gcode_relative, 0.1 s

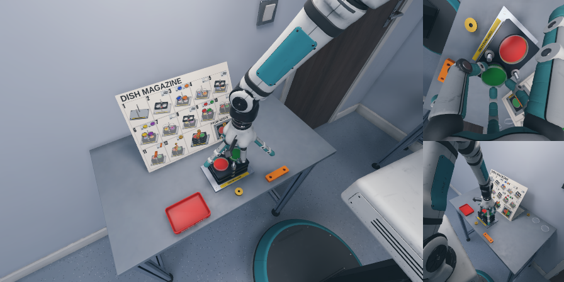R 451 293 101, 0 0 -100, 98 -21 0, 49, tips 0 -31 148, 113 -37 129, 19 27 148, -20 26 148, -113 -37 129. Base. Camera 105 537 687, 57 -24 -78, -39 -92 0

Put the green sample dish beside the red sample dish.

G91 G1 X-0.8 Y0.5 Z-4.2 A0.0 B0.0 C0.0 S34.0
